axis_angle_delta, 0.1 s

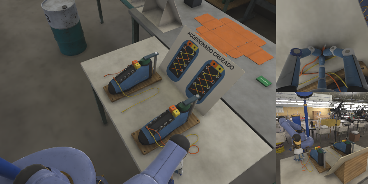R 518 -141 0, 0 0 -100, -33 95 0, 7, tips 0 -11 133, 10 6 133, -10 6 132. Base. Camera 279 -277 856, 31 53 -79, 86 -50 0

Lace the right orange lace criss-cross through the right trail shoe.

position: 0.0 0.0 -0.1; gripper: 0.2; thumb: 0.0 -0.1 0.0; index: -0.2 -0.2 0.0; middle: 0.4 -0.2 0.0
base: 0.0 0.0 0.0
